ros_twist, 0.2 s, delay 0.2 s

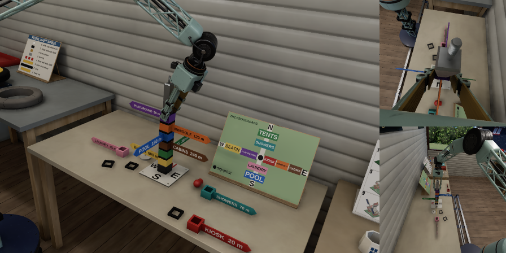R 545 -690 306, 0 42 -91, 100 0 0, 47. Camera -446 -1371 839, 78 45 -44, 53 -84 8

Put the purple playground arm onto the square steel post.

twist: {linear: {x: 0.000, y: -0.001, z: 0.000}, angular: {x: 0.00, y: 0.00, z: 0.00}}
gripper: {position: 0.067}
